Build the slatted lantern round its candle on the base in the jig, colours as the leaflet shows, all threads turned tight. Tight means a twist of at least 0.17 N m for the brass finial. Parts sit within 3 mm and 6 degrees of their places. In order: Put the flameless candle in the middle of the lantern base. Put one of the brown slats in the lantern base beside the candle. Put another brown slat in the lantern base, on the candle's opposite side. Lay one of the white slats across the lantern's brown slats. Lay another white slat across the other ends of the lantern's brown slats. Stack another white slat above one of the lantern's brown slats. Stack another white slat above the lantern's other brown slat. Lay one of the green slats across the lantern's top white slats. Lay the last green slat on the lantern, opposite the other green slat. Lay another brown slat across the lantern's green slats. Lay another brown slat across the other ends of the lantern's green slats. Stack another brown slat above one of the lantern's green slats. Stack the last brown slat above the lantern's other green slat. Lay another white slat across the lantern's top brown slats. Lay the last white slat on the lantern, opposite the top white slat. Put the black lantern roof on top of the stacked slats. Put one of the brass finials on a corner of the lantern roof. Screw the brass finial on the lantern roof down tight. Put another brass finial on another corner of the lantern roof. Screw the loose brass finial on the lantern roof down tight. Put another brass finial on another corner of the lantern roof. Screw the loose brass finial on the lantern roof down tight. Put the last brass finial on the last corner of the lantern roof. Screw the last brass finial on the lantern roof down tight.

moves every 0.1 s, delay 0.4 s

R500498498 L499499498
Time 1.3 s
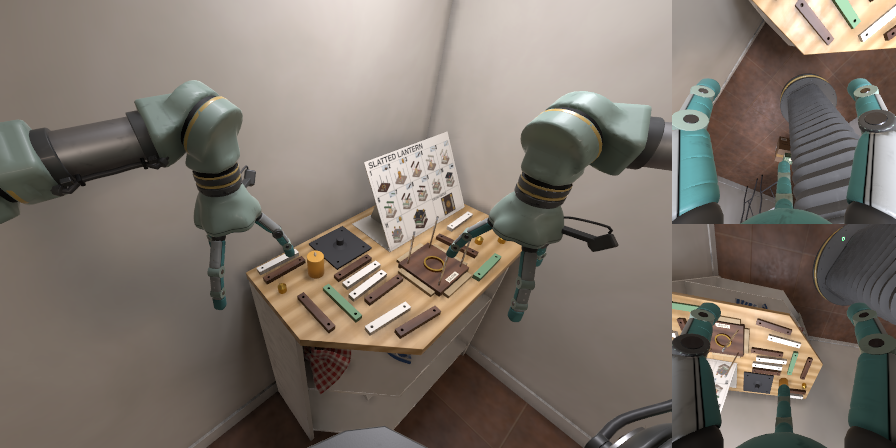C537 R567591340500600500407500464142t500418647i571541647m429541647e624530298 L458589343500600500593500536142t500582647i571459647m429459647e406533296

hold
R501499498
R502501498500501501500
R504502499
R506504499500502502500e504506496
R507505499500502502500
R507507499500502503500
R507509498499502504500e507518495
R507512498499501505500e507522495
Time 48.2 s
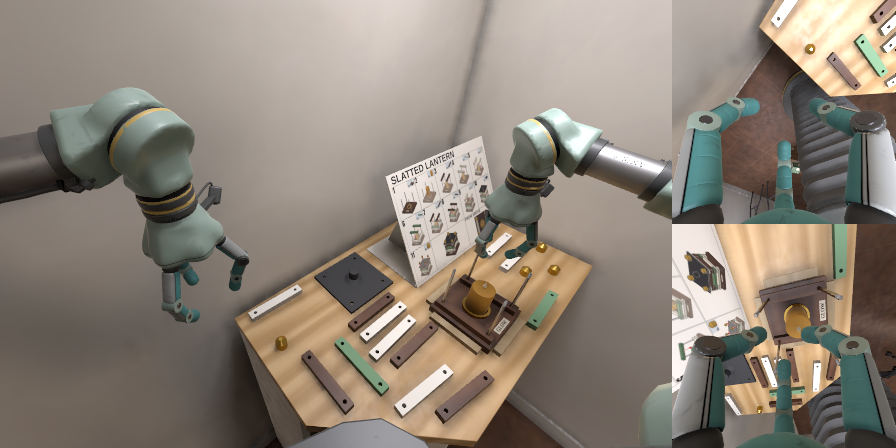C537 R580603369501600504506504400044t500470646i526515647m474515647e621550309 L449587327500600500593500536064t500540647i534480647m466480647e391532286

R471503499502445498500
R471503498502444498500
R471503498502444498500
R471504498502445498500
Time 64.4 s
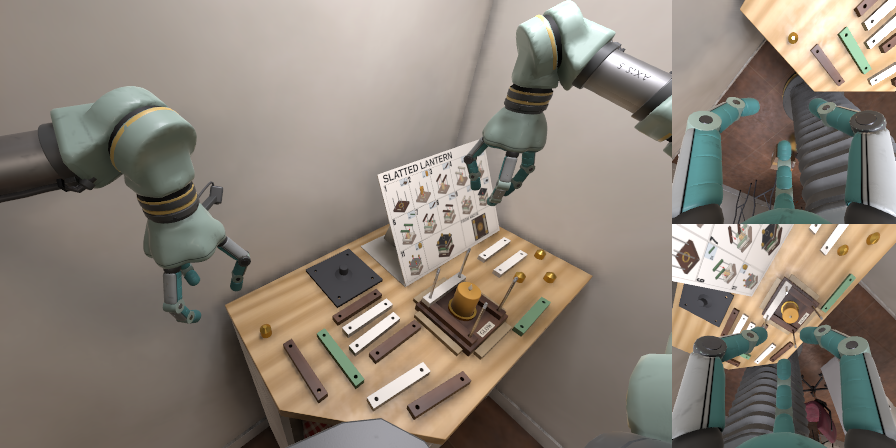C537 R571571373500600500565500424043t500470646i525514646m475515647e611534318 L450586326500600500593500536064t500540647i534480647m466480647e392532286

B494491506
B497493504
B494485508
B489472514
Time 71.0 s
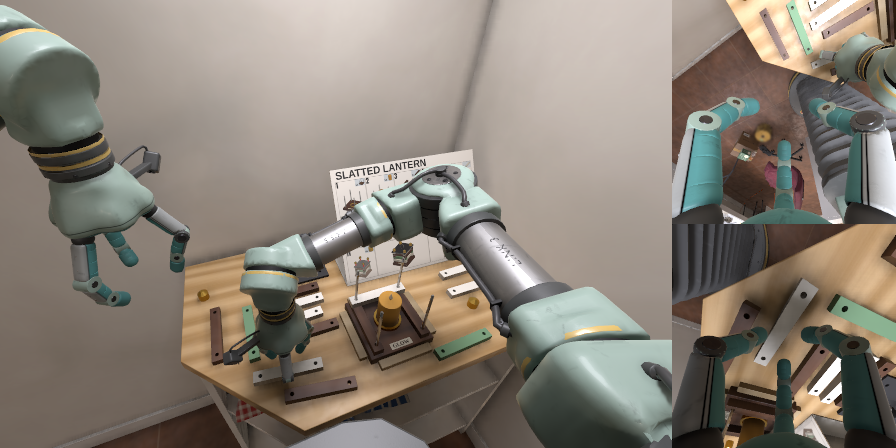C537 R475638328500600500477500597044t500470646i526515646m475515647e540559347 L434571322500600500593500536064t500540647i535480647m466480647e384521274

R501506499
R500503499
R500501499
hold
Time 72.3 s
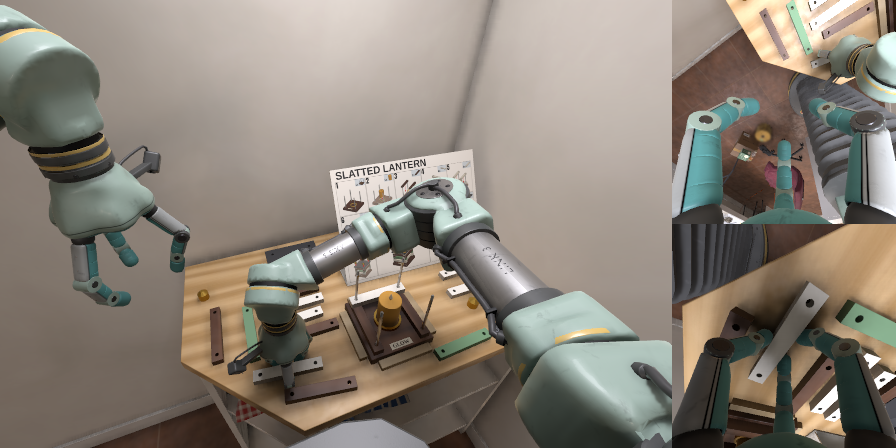C537 R474646328500600500477500597030t500477647i520512647m481512647e539565346 L434571322500600500593500536064t500540647i535480647m466480647e384521274

R504469500t500508497m504495498
R512451503500499500500t500507497i498495498
R521440506500498500500m502494498
R527434508500497500500e533458500
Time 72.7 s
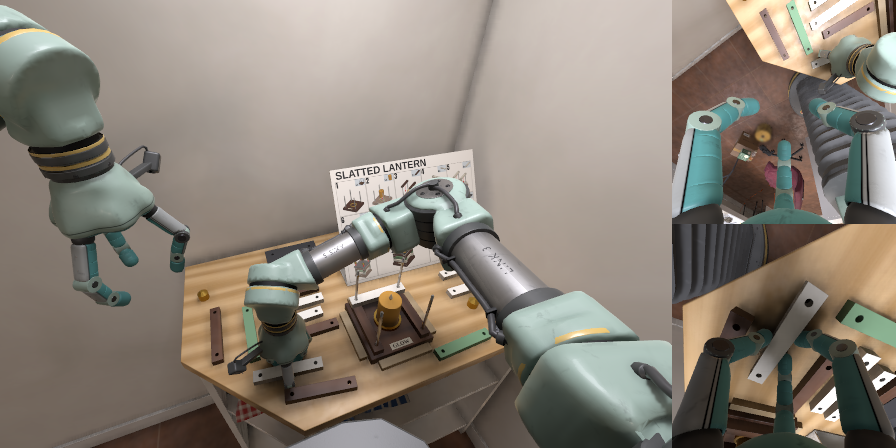C537 R475645328500600500477500597025t500477647i516511646m484511646e539565346 L434571322500600500593500536064t500540647i535480647m466480647e384521274

R530434509500497500500
R537440511500497499500
R545449513500497499500i500495499m501494499
R555462516500497499500 L501499499
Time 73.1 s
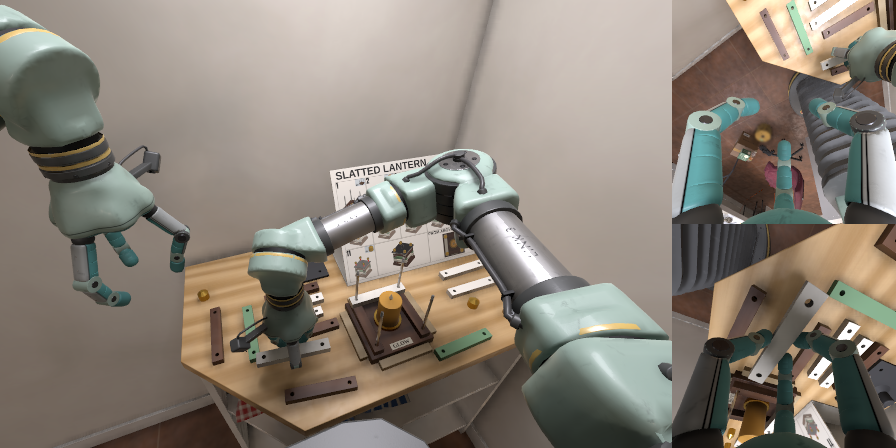C537 R478631329500600500476500597024t500477647i516511646m485511646e544554347 L434571322500600500593500536064t500540647i535480647m466480647e384521274

R563475519500497500500
R567487521500497500500
R567495521500497500500
R561500519500498499500
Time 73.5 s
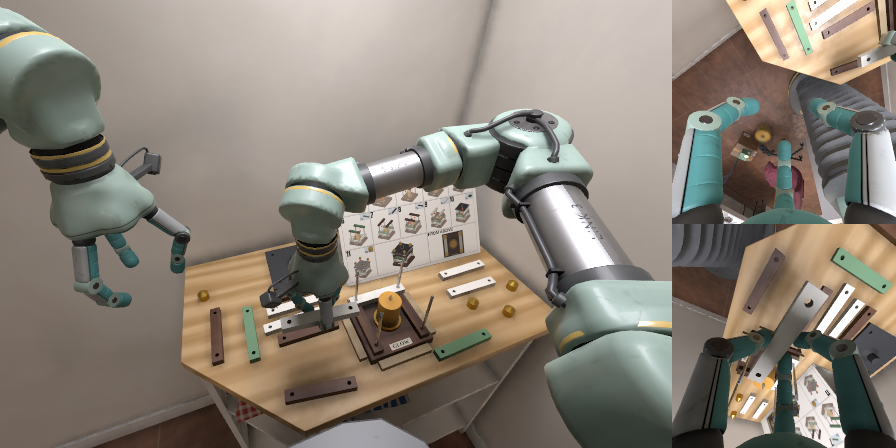C537 R491609334500600500472500596024t500477647i516511646m485510646e560539345 L434571322500600500593500536064t500540647i535480647m466480647e384522274

R551504515500498499500
R533510510500498499500
R518514505
R506511502
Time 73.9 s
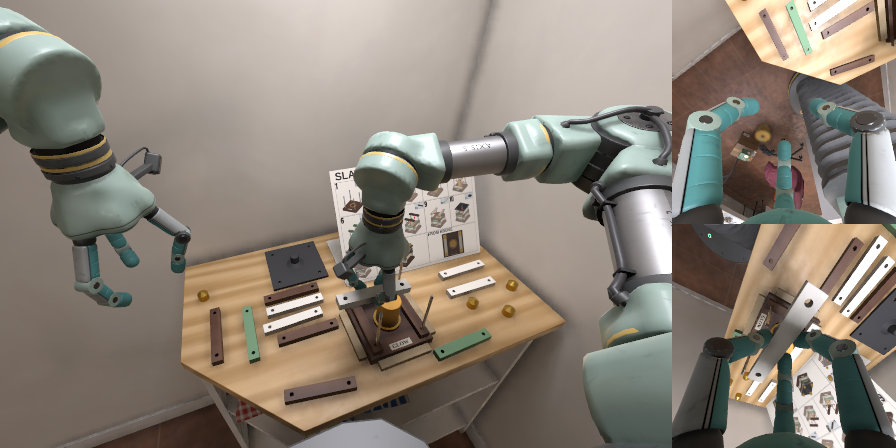C537 R515602341499600500468499595025t500476647i516510646m485510646e585536337 L434571322500600500593500536064t500540647i535480647m466480647e383522274

R501505500
hold
hold
R500498498
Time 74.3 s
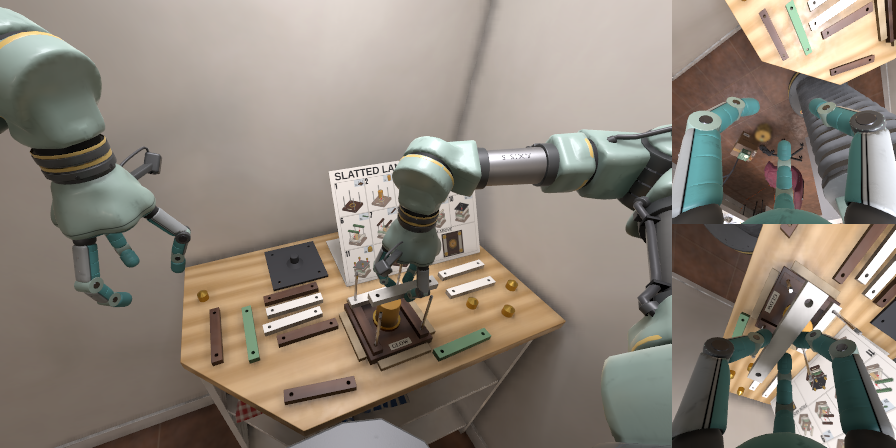C537 R530607346500600500466500594025t500476647i516510646m485510646e598539330 L434571322500600500593500536064t500540647i535480647m466480647e383522274

hold
hold
hold
hold
R499498498
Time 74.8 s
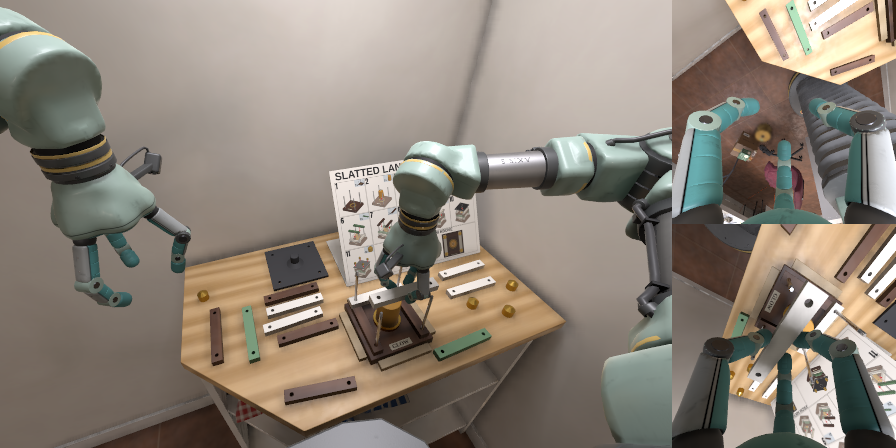C537 R530608346500600500466500594025t500476647i516510646m485510646e598540330 L434571322500600500593500536064t500540647i535480647m466480647e383522274

R498498498
hold
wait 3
R501499497
R502500494501499500500
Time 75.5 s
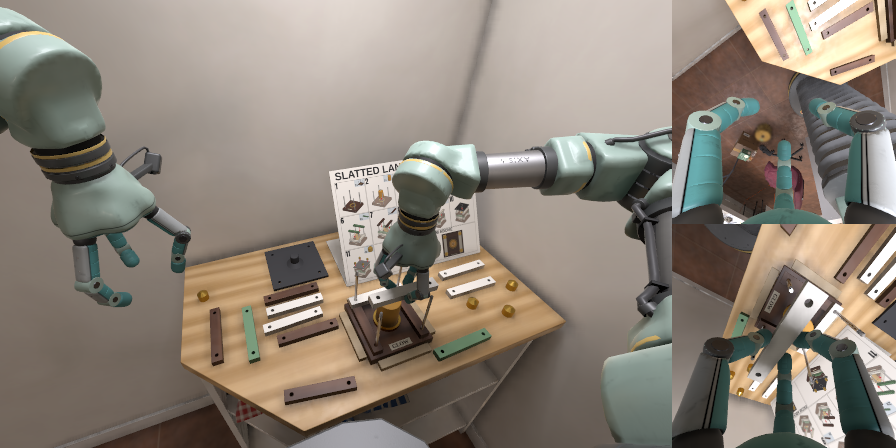C537 R530607346500600500466500594025t500476647i516510646m485510646e598540330 L434571322500600500593500536064t500540647i535480647m466480647e383522274

R502500493
R502500492
R502500493501499499500
R502500493
R502501494
R501502495501500500500
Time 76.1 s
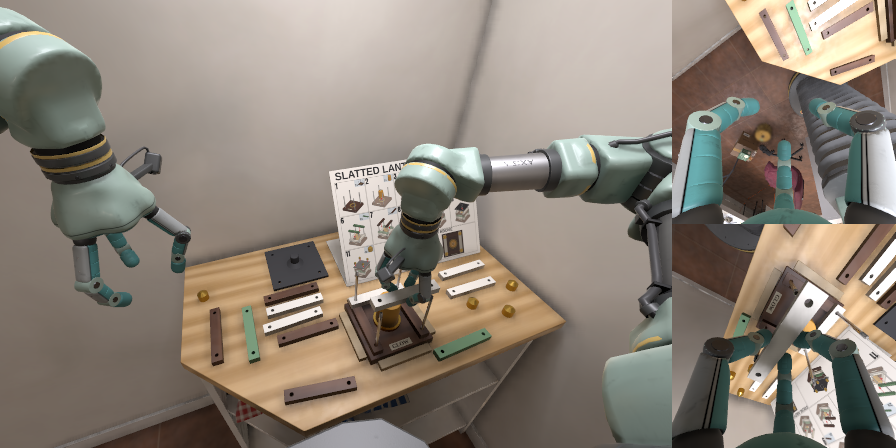C537 R530608345500600501465499594025t500476647i516510646m485510646e599540330 L434571322500600500593500536064t500540647i535480647m466480647e383522274

R500504497
R500505498
R500506499
R500506499
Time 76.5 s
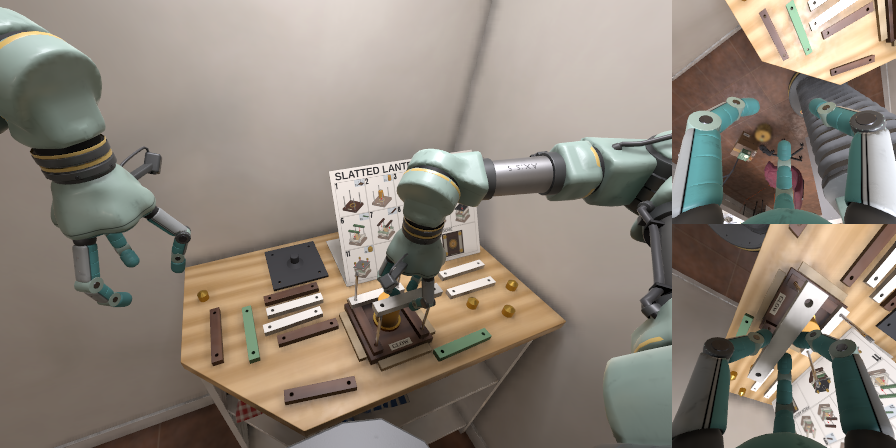C537 R531609343501600502464499593025t500476647i516510646m485510646e599540329 L434571322500600500593500536064t500540647i535480647m466480647e383522274

R500505498
R500505498
R500505498
R499504499
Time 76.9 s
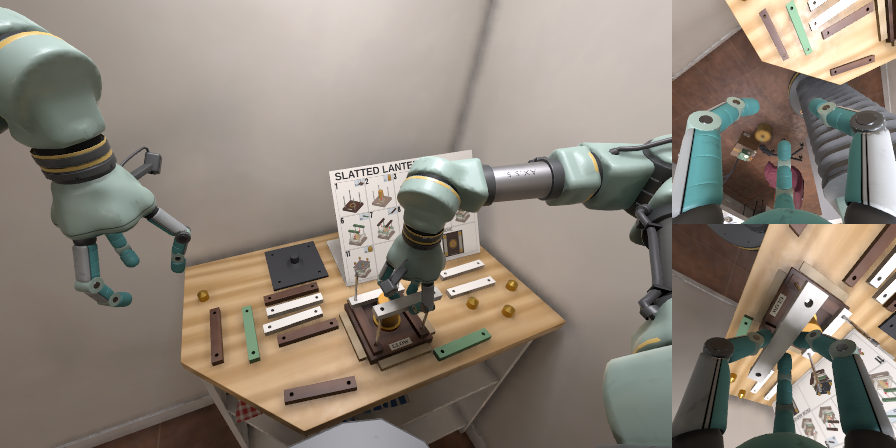C537 R531611343501600502464498593025t500476647i516510646m485510646e600541329 L434571322500600500593500536064t500540647i535480647m466480647e383522274

hold
hold
hold
R500508499499500499500
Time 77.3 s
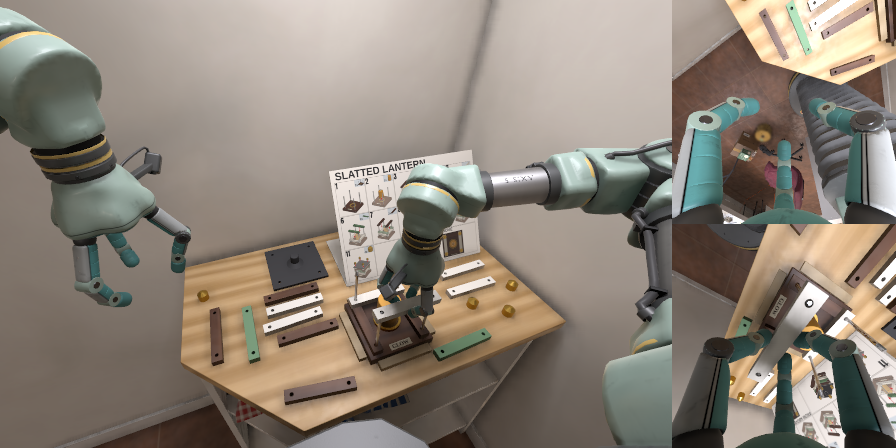C537 R532614343501600502464498593025t500476647i516510646m484510646e600543329 L434571322500600500593500536064t500540647i535480647m466480647e383522274

R500519499498500499500
R499533499496500499500
R499540500496500499500
R499541500
R500536499499500499500
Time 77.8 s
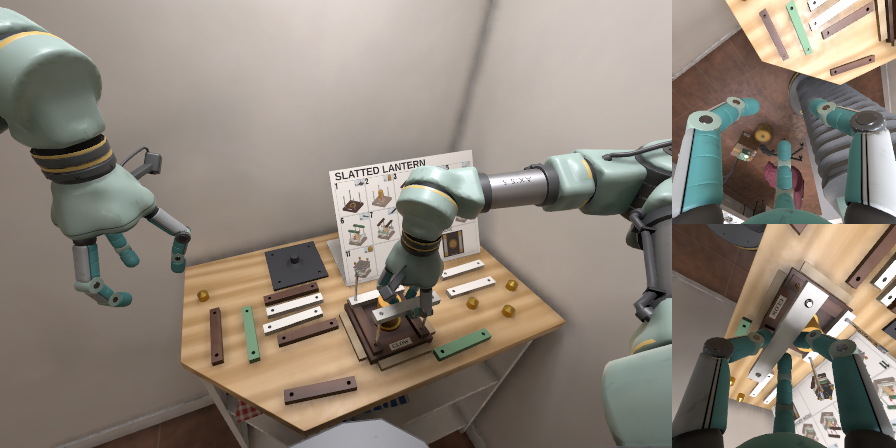C537 R531615343501600502464499593025t500476647i516510646m485510646e599543330 L434571322500600500593500536064t500540647i535480647m466480647e383522274

R500527498
R500518499
R499509499
hold
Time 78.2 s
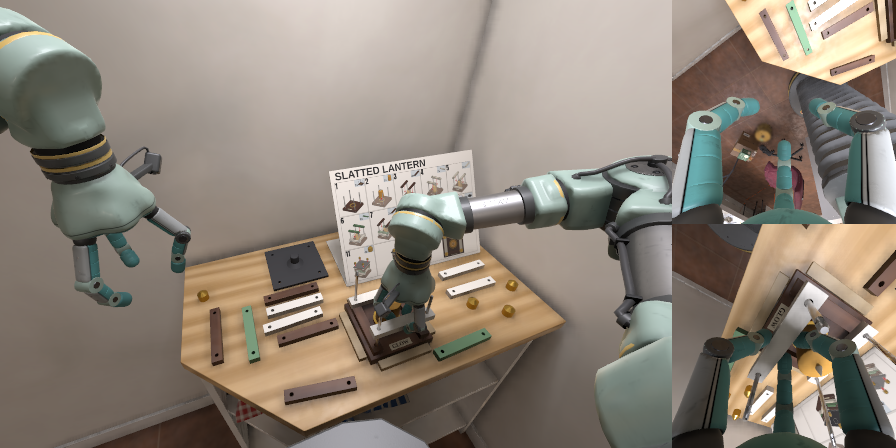C537 R531629343502600497464504593025t500476647i516510646m485510646e596550332 L434571322500600500593500536064t500540647i535480647m466480647e383522274

hold
R500499499
hold
hold
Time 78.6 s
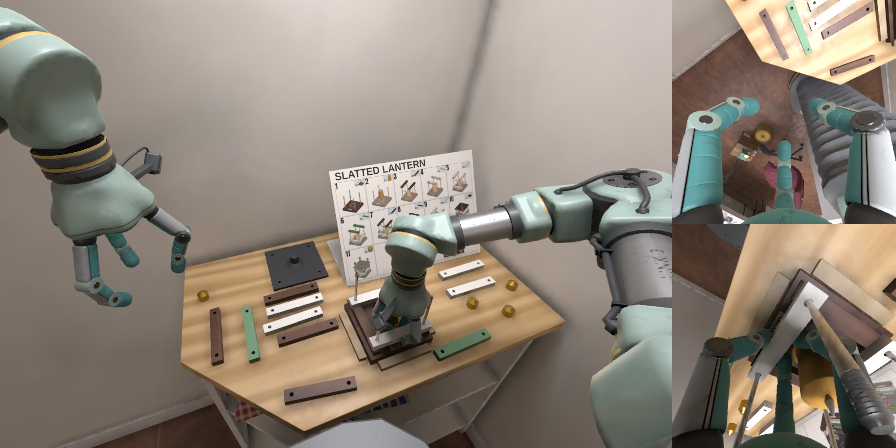C537 R531637343503600497464504593025t500476647i516510646m485510646e595555333 L434571322500600500593500536064t500540647i535480647m466480647e383522274

hold
Rt500504499i500498500m500497500
R499495498t500499500i499500500m501500500
R499483499t500498500i501501500m499501500
R499469499t500497500i503501500m497501500
R500450499t500497500i504502500m496502500
R501439499500501500500t500494499i508504500m491504500
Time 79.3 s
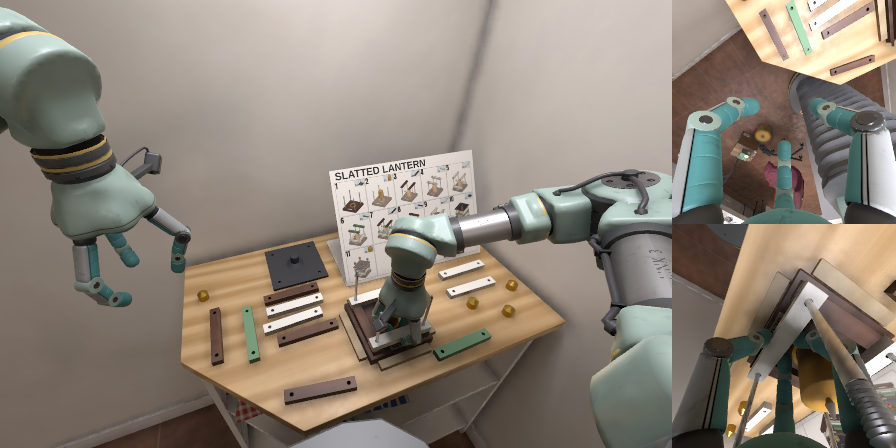C537 R531638343503600497464504593025t500476647i516510646m484510646e595555333 L434571322500600500593500536064t500540647i535480647m466480647e383522274

R504441502500509500500t500497499
R507454505500518499500i506502500m494503500
R509470508501529499500i503501501
R510483509501537499500i502500501
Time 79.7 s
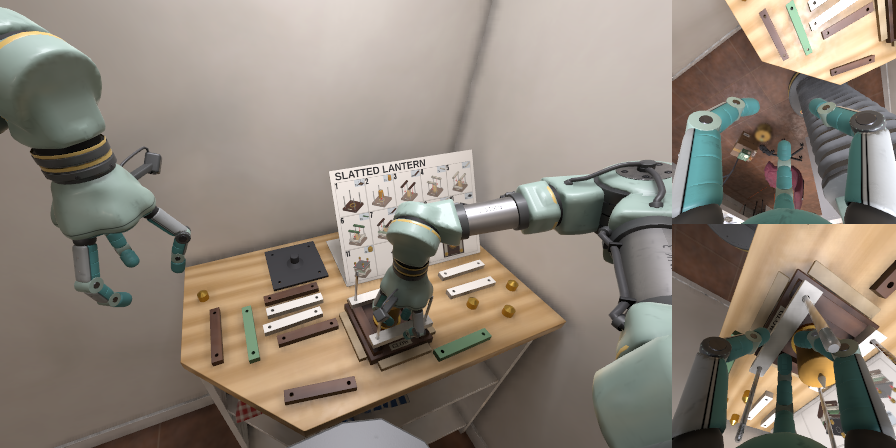C537 R531628343503600497464504593030t500473647i518512646m482511646e596550332 L434571322500600500593500536064t500540647i535480647m466480647e383522274

R512492510501542499500m499500500
R512497510501543499500
R512499511502542499500
R513501510502542499500
